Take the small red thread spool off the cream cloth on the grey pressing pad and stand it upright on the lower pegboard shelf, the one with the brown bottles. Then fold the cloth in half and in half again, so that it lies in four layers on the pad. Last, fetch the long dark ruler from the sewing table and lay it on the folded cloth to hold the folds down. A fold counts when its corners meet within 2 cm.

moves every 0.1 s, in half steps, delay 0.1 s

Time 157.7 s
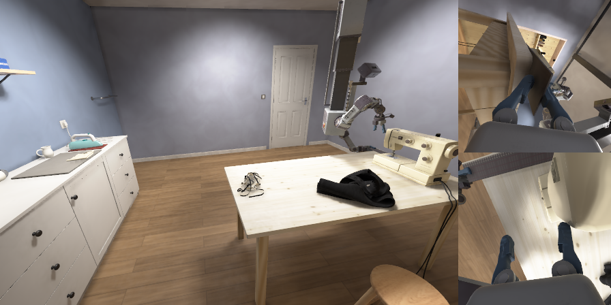C521 R804602607527596503511500401072e738540578 L860667672505469405498405531003e815641735

L500488500
L500474500
L500450500
L498430501e548446565
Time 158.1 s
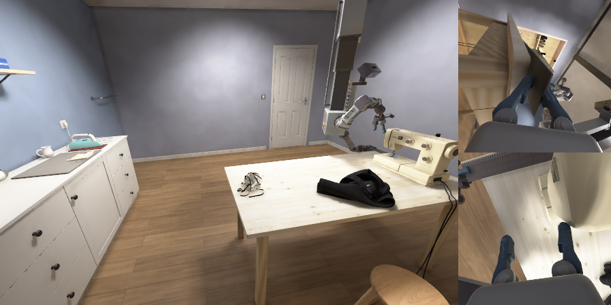C521 R804602607527596503511500401072e738540578 L860664672505471405498404529003e818639739

L498410501e558420578
L497396503
L496386501496500501500
L497378497496496501500
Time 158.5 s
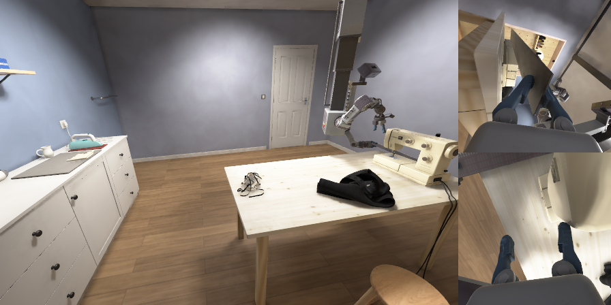C521 R804602607527596503511500401072e738540578 L861649672506471404498404529003e827624752

L499374490496492499500
L499370484496488499500
L502368479496484499500
L501368477494480500500
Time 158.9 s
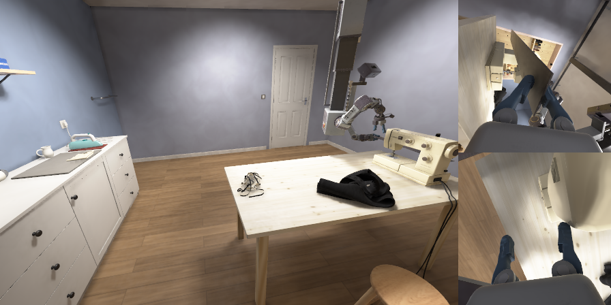C521 R804602607527596503511500401072e738540578 L861630670513472405496404528003e831608761

L502368474493480498500
L500370475495480497500
L502370474495480497500
L502370474496478499500
